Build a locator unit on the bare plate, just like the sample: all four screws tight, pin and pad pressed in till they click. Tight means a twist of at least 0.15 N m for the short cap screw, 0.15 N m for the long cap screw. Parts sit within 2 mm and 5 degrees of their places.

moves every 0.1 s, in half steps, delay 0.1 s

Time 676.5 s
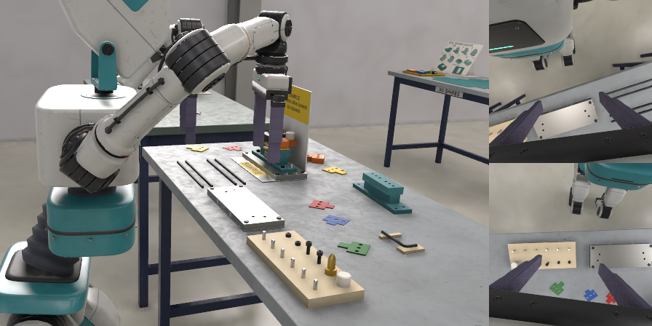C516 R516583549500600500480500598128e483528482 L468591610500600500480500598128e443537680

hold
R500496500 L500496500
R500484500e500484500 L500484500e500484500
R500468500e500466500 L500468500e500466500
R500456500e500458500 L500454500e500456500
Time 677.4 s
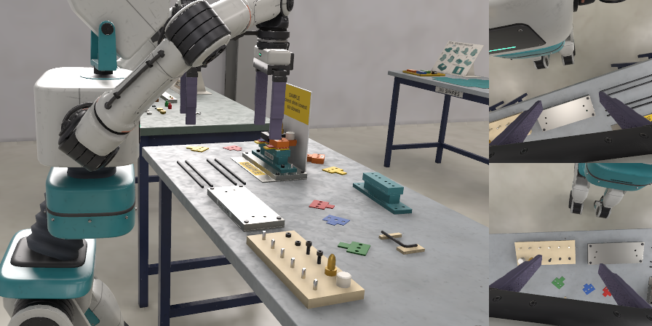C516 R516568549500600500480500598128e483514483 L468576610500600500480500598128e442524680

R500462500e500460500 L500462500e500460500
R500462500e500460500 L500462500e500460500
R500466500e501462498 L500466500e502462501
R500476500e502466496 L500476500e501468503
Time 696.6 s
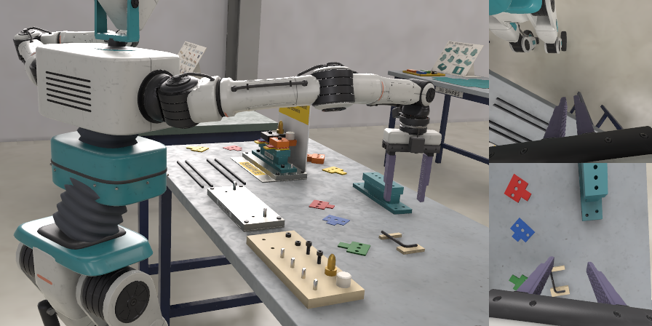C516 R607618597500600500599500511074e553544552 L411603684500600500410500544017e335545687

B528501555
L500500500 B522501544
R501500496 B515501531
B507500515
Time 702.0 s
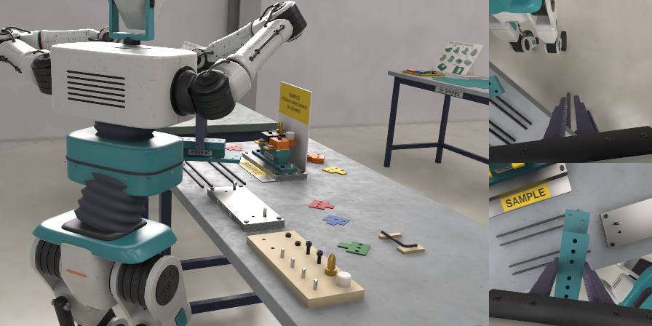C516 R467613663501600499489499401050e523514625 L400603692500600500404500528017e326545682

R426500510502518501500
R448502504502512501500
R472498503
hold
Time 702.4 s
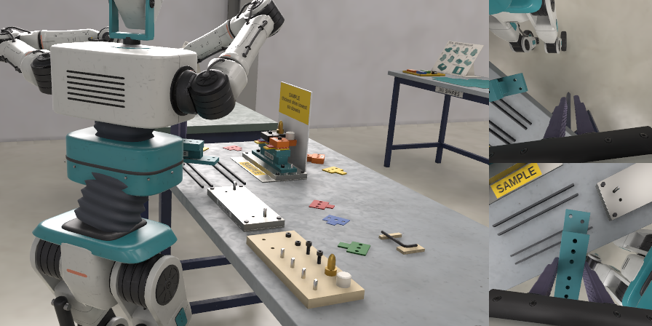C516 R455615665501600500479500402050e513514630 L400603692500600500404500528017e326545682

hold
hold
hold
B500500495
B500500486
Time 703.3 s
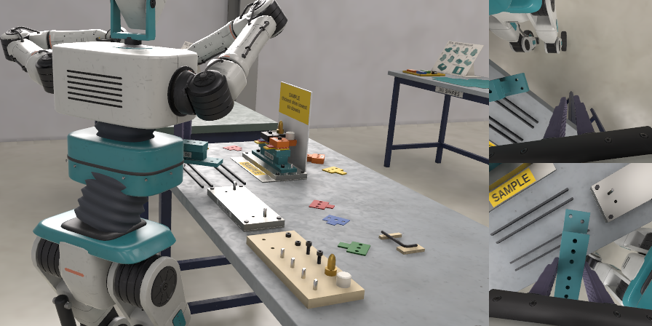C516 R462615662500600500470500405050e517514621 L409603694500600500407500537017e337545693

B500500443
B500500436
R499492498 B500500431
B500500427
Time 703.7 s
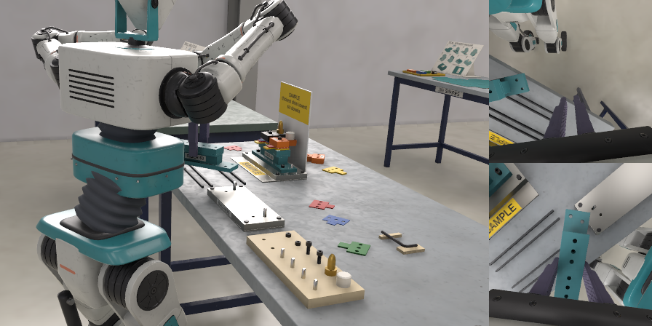C516 R476615654500600500453500412050e523514602 L429603695500600500415500553017e359545708

L502498499 B500500424
B500500422
B500500422
B500500423
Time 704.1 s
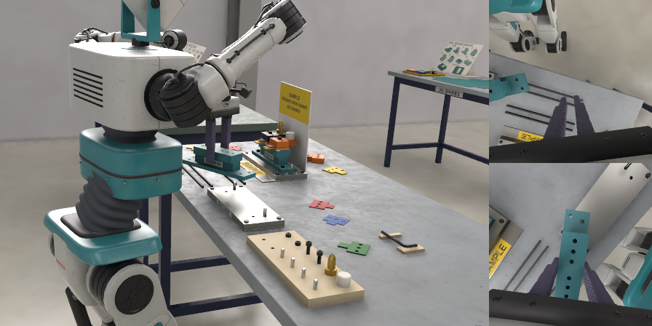C516 R490615640500600500433500426050e523514578 L455603691500600500430500572017e390545720

B500500426
B500500429
B500500433
B500500439
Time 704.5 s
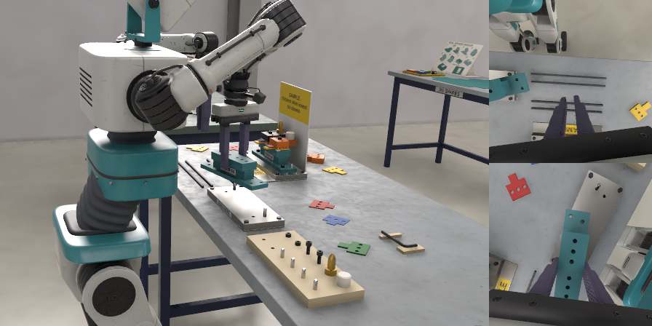C516 R500615624500600500418500443050e519514557 L478603682500600500449500586017e421545725

L497500501 B500500446
B500500454
B500500462
R499492502 B500500471
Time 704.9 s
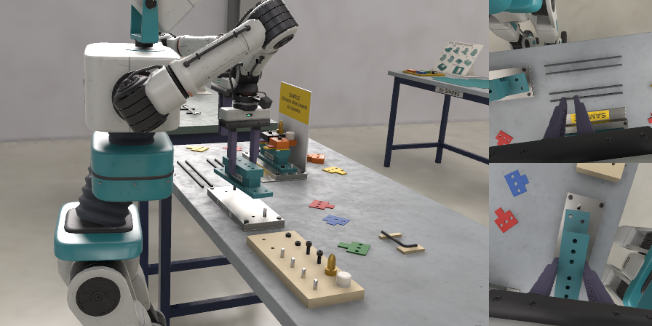C516 R505615611500600500410500457050e513514543 L492603672500600500463500593017e441545724

B500500481
L497500501 B500500490
hold
hold
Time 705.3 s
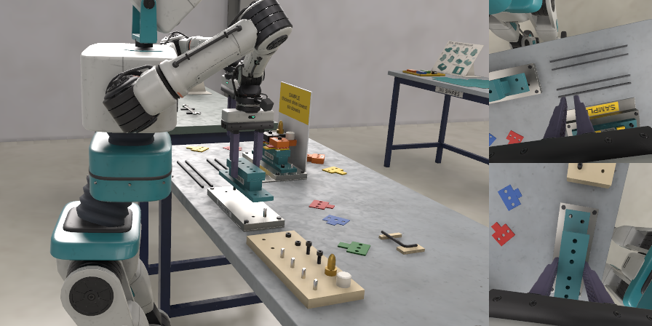C516 R506615607500600500408500461050e512514540 L497603669500600500468500595017e446545723

hold
hold
R499502493500502500500
R498512488502504501500
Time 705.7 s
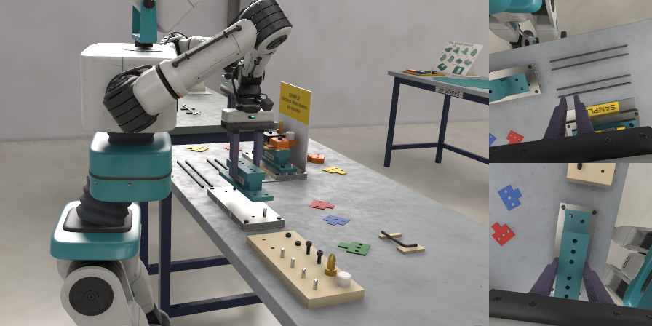C516 R506615607500600500408500461050e512514540 L496603669500600500468500595017e446545724

R499514491
R500508496
R500508500
R498508499
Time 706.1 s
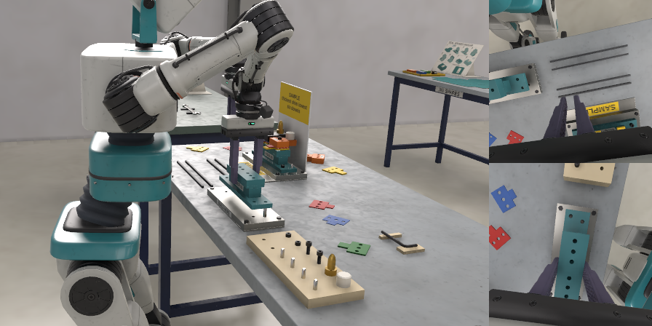C516 R506619606500600501407500463050e513516540 L497603669500600500468500595017e446545724

R498502499
hold
hold
R500512500
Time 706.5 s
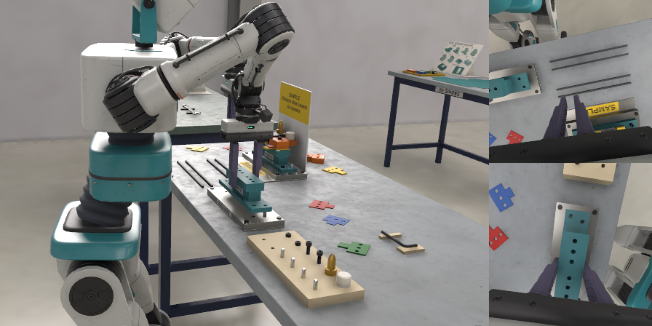C516 R506621606500600501407500463050e513516540 L496603669500600500468500595017e446545724

R500530500
R500520500
hold
hold
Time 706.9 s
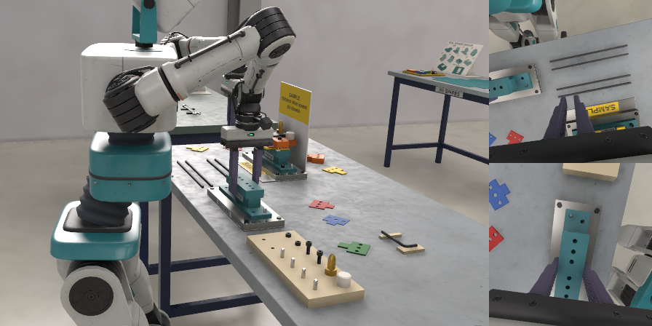C516 R506626606500600501407500463050e514518542 L497603669500600500468500595017e446545724

hold
R498502499500500500511 L483500532
L468500565
L461500581
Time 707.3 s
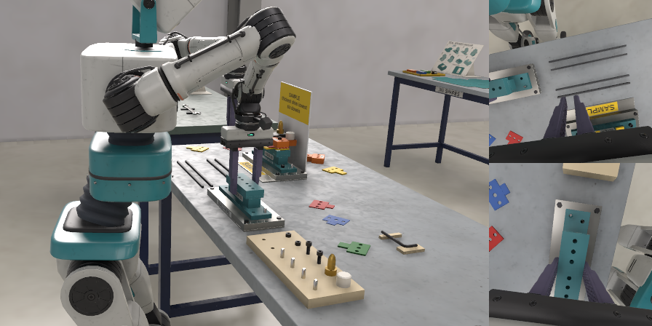C516 R506626606500600501407500463050e514518542 L494603674500600500468500595017e438548725

R498498499 L462500584
R501470498498500499500 L466500570
R502440494498496499467 L473500552
R514442471498470499500 L486498529
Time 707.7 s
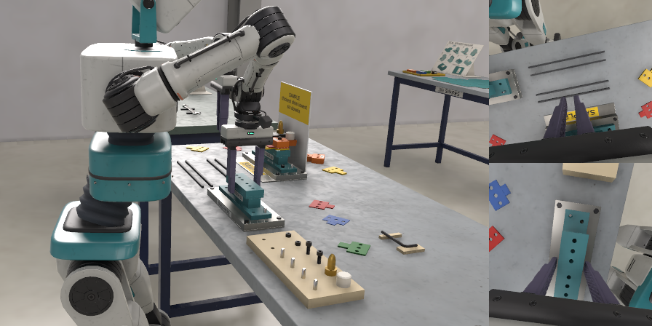C516 R506621606500600500407500462061e513515540 L486603690500600499468501595017e421554726

R526462446500442500500
R531482437500426500500
R531494439498420499500
R526498446498416499500
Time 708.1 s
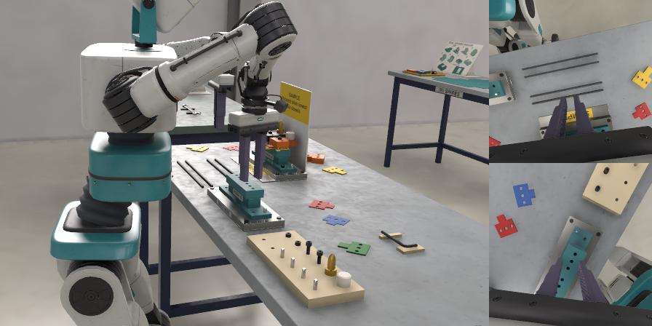C516 R512614595500600501434501425028e514518523 L485603692500600500468500595017e421554726

R524500449498416499500
R526500452498416499500
R525500454500416500500
R522500455499416502500
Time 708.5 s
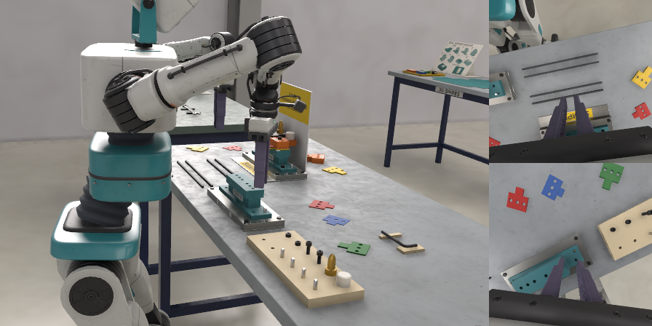C516 R517613583500600500493500400028e515524510 L485603692500600500468500595017e421554726

R522500455498416499500e494518457
R521500457498416499500e491514458
R522500455498416499500e490518455
R522502455500416500500e488522454
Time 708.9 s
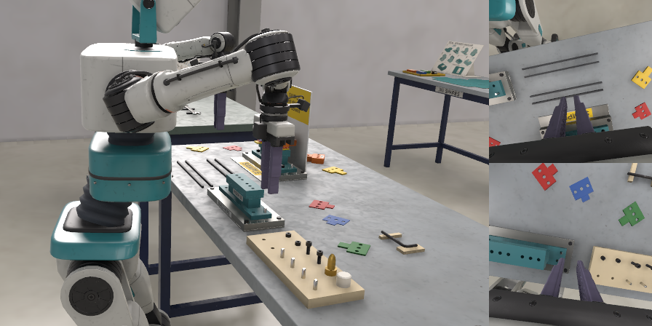C516 R522613573500600500554500416028e513528499 L485603692500600500468500595017e421554726

R522502455500416500500e487522456
R525506454500416500500e487522458 L500500500
R526512452498416499500e486522460
R524524451498416499500e486526464
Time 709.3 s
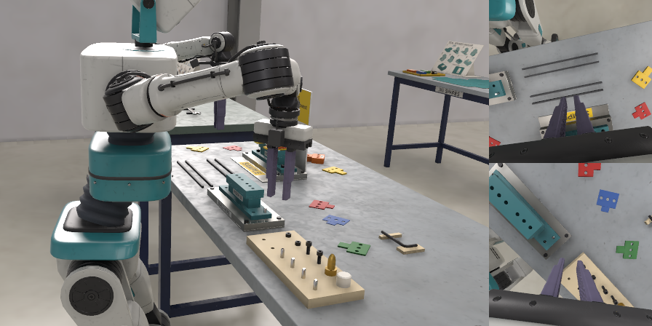C516 R528614563500600500594500466028e510534489 L485603692500600500468500595017e421554726

R522534455500418500500e487532467
R519552464500424500500e494534478
R511564477498434499500e502534490
R506560490498460499500e505526498
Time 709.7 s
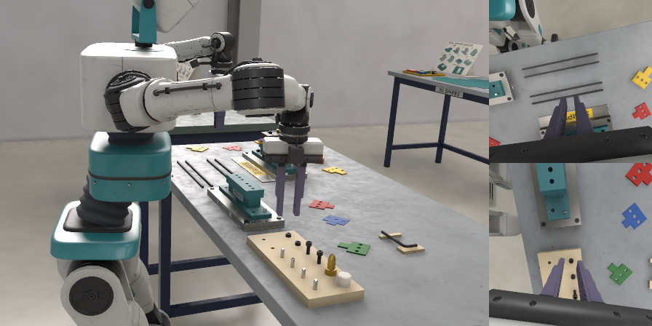C516 R532624554500600500597500526028e509541484 L485603692500600500468500595017e421554726

R503546497
R500524500
R499508502501500498472
hold
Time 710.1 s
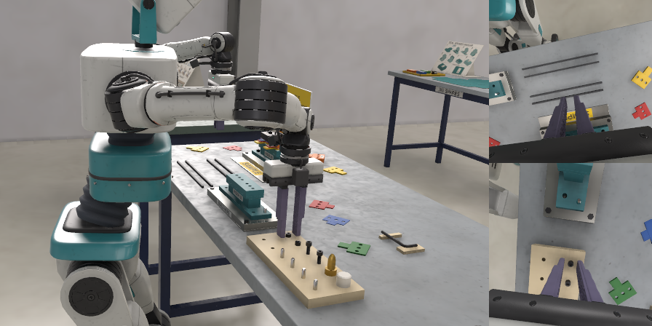C516 R532632553500600500593500537028e509544485 L485603692500600500468500595017e421555726

hold
hold
hold
hold
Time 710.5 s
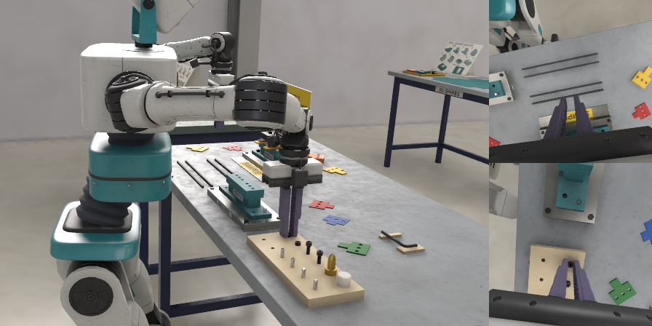C516 R532633553501600500593499537012e509544485 L485603692500600500468500595017e421555726

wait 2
R500466500
R500430500500494500500
R494406509499472502500
R486396525499448502500
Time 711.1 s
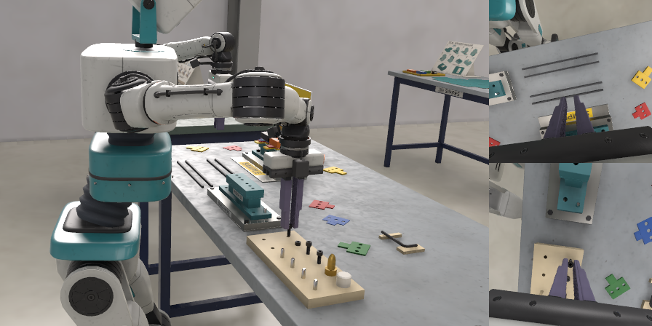C516 R532622553501600500591499541012e507539484 L485603692500600500468500595017e421555726

R474408550499430502500e510454534
R460432572499422502500e523458556
R455462585500418500500e532474571
R454486587500416500500e534488576
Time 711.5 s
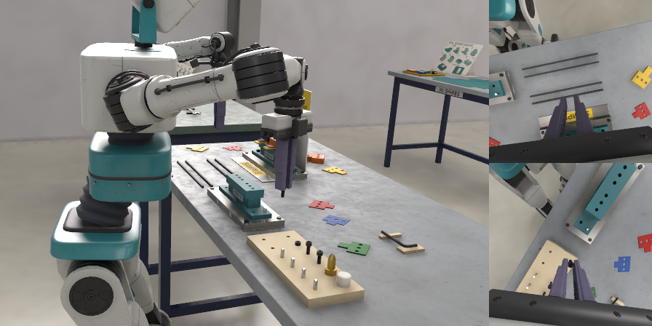C516 R526604566500600500556500583012e512531495 L485603692500600500468500595017e421554726

R455498585500416500500e532494577
R456500584502418501500
R459500583502418501500
R459500583500416500500
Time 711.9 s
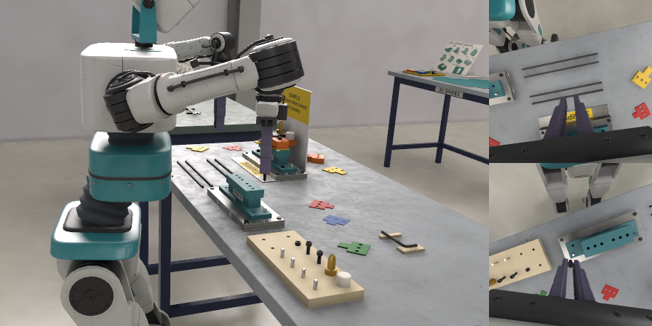C516 R516603585500600500494500600012e519530513 L485603692500600500468500595017e421554726

R459500583500416500500
R456500584502416501500e508506587
R455502585502416501500e501502591
R454504589500418500500e496510597
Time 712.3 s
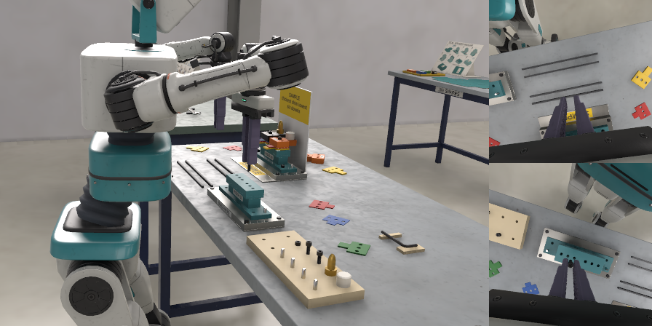C516 R506603604500600500434500576012e521532533 L485603692500600500468500595017e421554726

R452518595500420500500e492522602
R453534591502424501500
R464554568503438499500
R480570539503454499500
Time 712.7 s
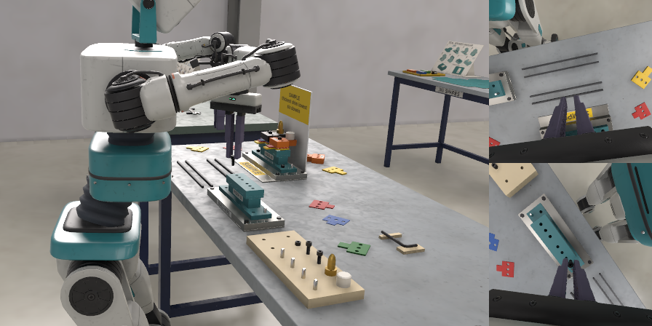C516 R496609624500600499403500525012e518538554 L485603692500600500468500595017e421554726

R493566519502474501500
R500552504502492501500
R501528498
R499508497
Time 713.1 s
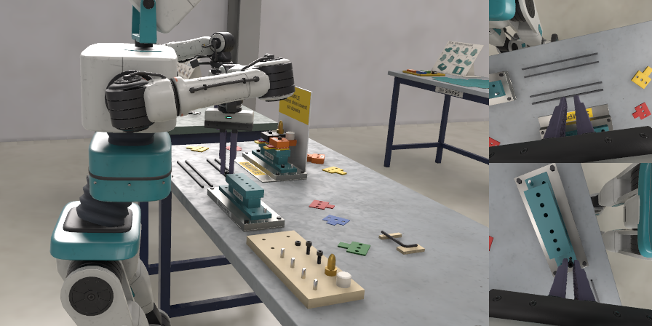C516 R494622627500600500400500509012e519544557 L485603692500600500468500595017e421554726

hold
R502500501500500500500
hold
R500502500500494500500
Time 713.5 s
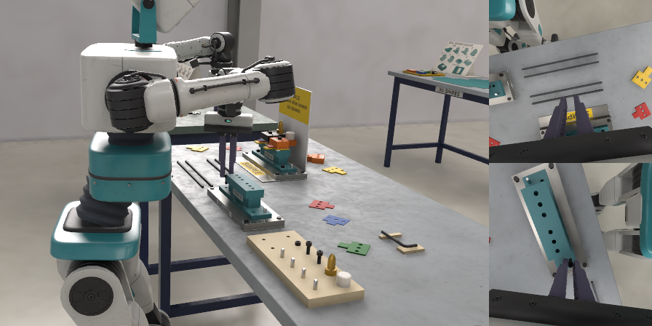C516 R494622627500600500400500509012e519545557 L485603692500600500468500595017e421554726

R500508500500472500500
R500514500500454500500
R502516501500466500500
R500514500
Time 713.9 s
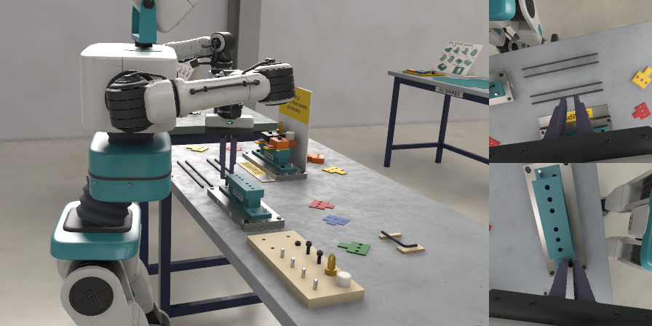C516 R494624627500600500401500486012e519547557 L485603692500600500468500595017e421554726

R500508500
hold
hold
R500512500
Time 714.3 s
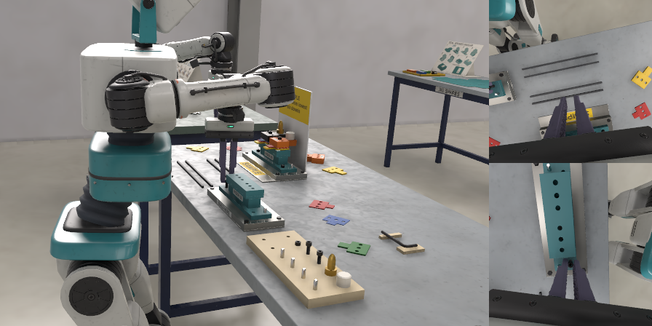C516 R494626627500600500401500484012e519547557 L485603692500600500468500595017e421554726

R500522500
R500516500
hold
R503504499
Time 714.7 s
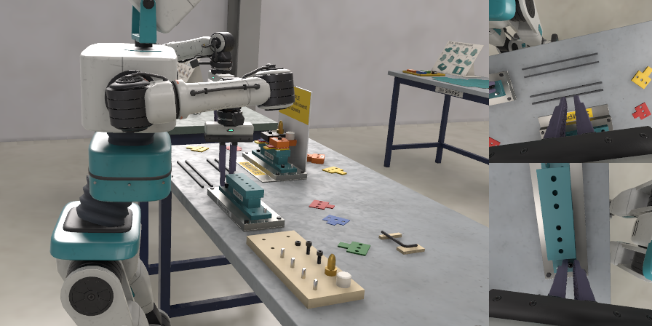C516 R494628627500600500401500485012e519549558 L485603692500600500468500595017e421554726

hold
R503504499501508498500
R503504499500550500500
R503504499500594500500
R503504499500614500500e497486501
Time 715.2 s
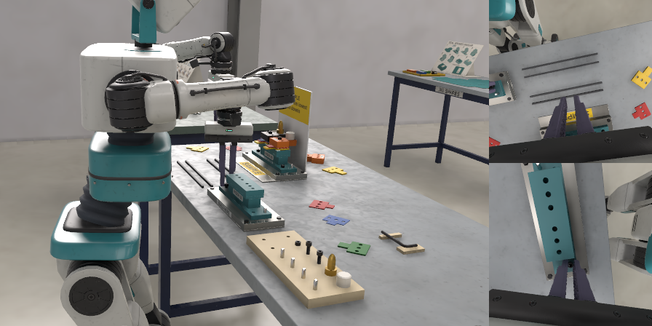C516 R494628627500600500401500511012e519548557 L485603692500600500468500595017e421554726

R503504499500616500500
R503504499498616499500
R503504499498618499500
R503502499500618500500
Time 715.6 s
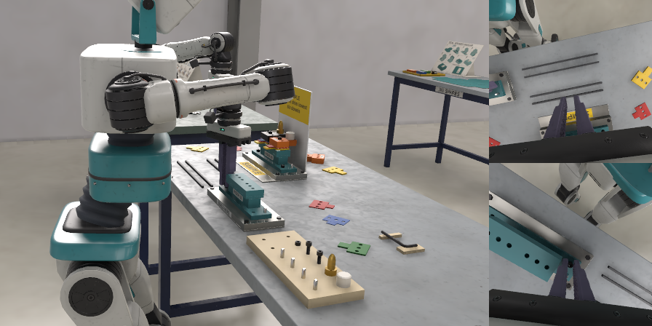C516 R494628628500600500446500584012e518545558 L485603692500600500468500595017e421555726

R503502499500618500500
R503502499500618500500
R503502499500618500500
R503502499500618500500
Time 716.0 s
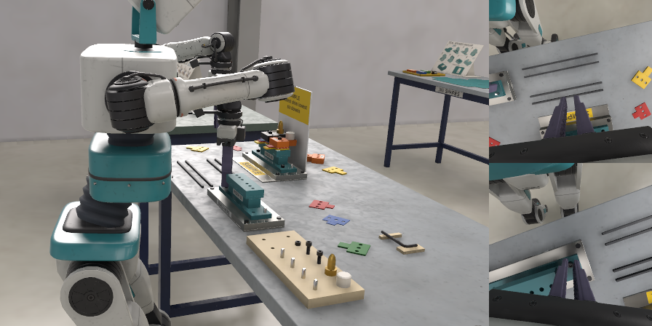C516 R494629628500600500532500595012e518543558 L485603692500600500468500595017e421555726

R503502499501618498500
R503502499501618498500
R503502499500618500500e493478506
R503502499500616500500
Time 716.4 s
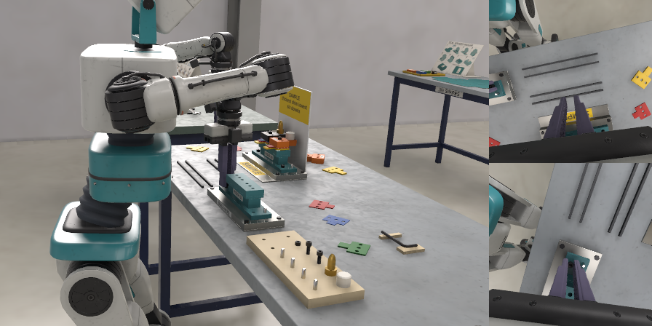C516 R494629628500600501594500533012e517540559 L485603692500600500468500595017e421555726

R503502499500616500500
R503502499500616500500
R503502499500616500500
R501500498498616499500
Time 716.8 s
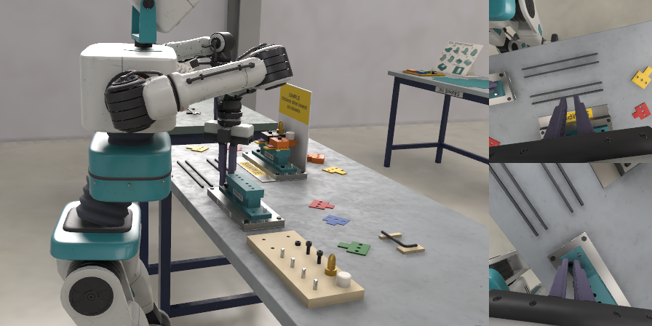C516 R494629628500600501585501447012e516536560 L485603692500600500468500595017e421554726

R501500498498616499500
R501500498500616500500
R501500498500616500500
R500500500498616499500e482470512
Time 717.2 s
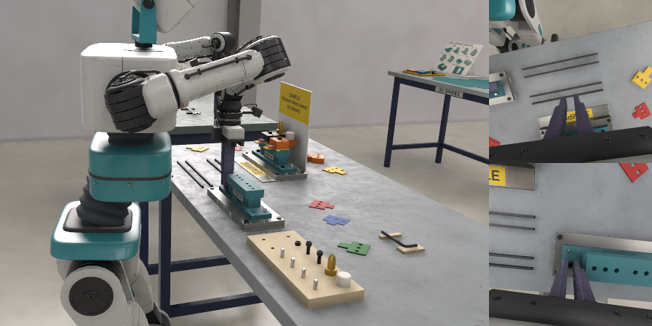C516 R494629628500600501511501401012e514531561 L485603692500600500468500595017e421554726

R500500500498616499500
R500500500500610500500
R500500500500596500510
R502500501500564500506
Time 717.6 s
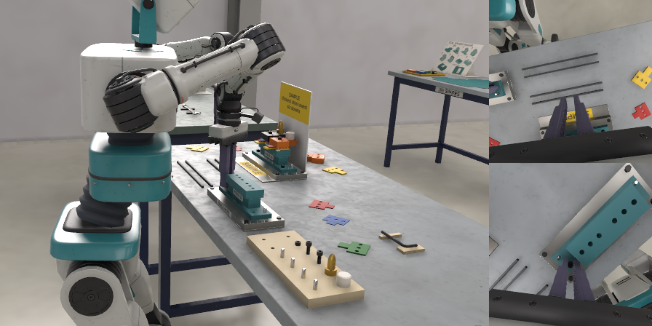C516 R494629627500600500432500426012e510525563 L485603692500600500468500595017e421555726

R502500501500530500500
R502500501500510500500
hold
hold
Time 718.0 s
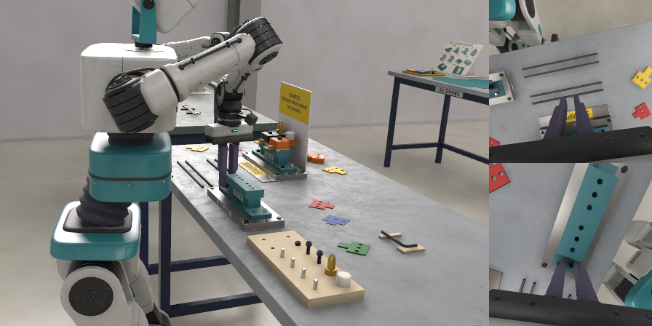C516 R494629628500600500418500443018e509524564 L485603692500600500468500595017e421555726

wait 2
R498500499500450500500
R498500499500400500500
R500500500500386500500
R502500501500386500500
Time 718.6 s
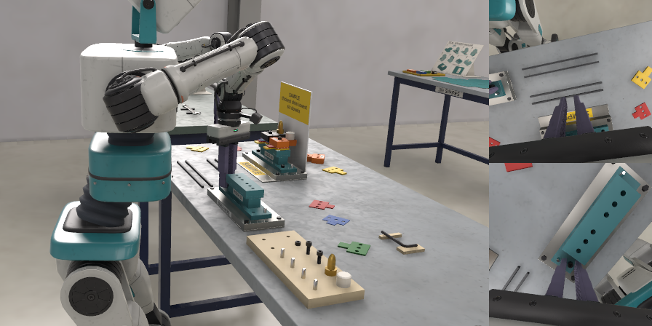C516 R494629627500600500454500411018e512529562 L485603692500600500468500595017e421555726

R500500500501384498500
R500500500501384498500
R500500500500384500500
R501500498498384499500
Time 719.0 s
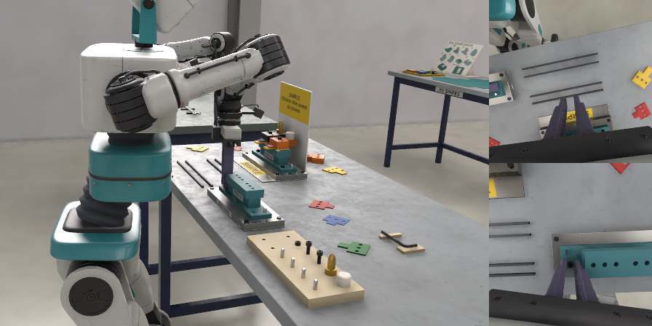C516 R494629628500600500541500409018e515534560 L485603692500600500468500595017e421555726

R500500500500384500500
R500500500500384500500
R500500500500384500500
R500500500500384500500
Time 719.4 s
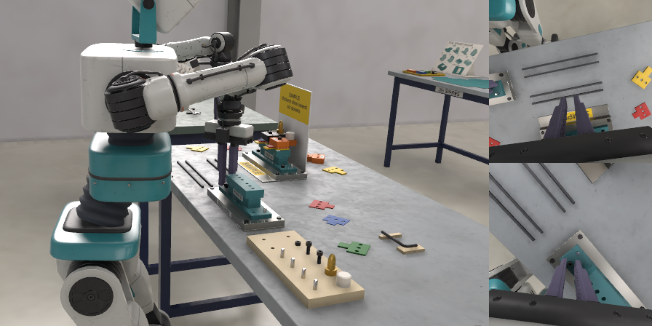C516 R494629627500600500597500475018e517539559 L485603692500600500468500595017e421555726

R500500500500384500500e503508499
R500500500500384500500
R500500500500384500500
R500500500498384499500
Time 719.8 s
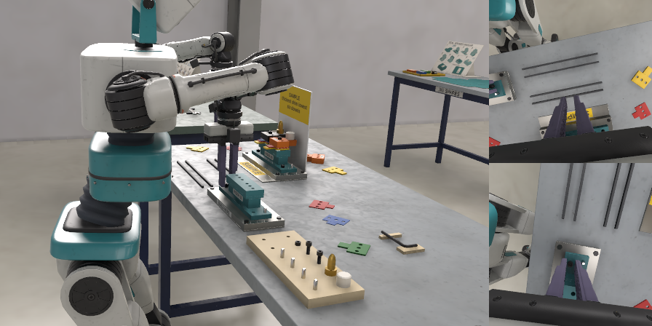C516 R494629627500600500580500560018e518542558 L485603692500600500468500595017e421554726

R500500500498384499500
R498500499500384500500
R500500500500384500500
R500500500498384499500
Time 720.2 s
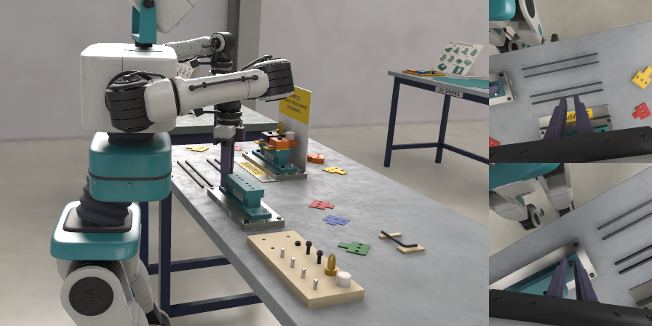C516 R494628627500600500503500600018e518545558 L485603692500600500468500595017e421554726

R500500500498384499500
R499500502500384500500
R500502500499384502500
R501502498498384499500
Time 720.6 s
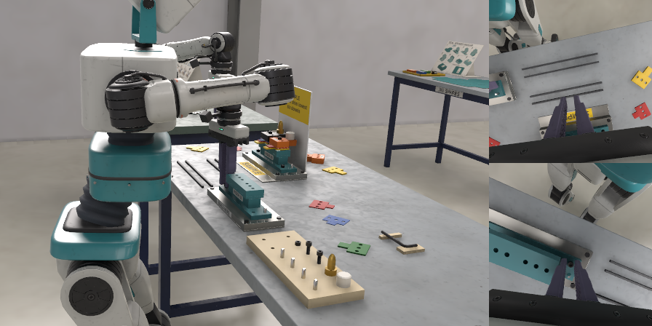C516 R494628628500600500424500565018e519548558 L485603692500600500468500595017e421554726

R500500500500390500500
R499498502500402500482
R502500501500436500500
R500500500500470500500
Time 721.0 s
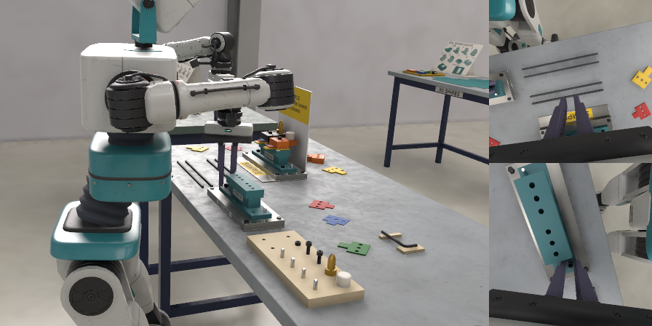C516 R494628628500600500400500492018e519549557 L485603692500600500468500595017e421554726

hold
hold
R500500500500500500500
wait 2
R500500500500550500500
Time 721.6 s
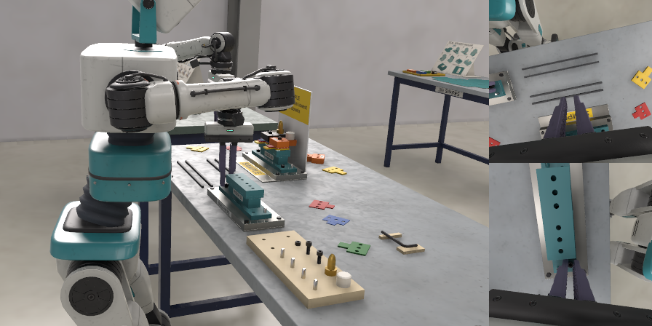C516 R494628628500600500401500485012e519549557 L485603692500600500468500595017e421554726

R500500500500600500500e497484503
R500500500500614500500
R500500500500614500500
R501500498500616500500
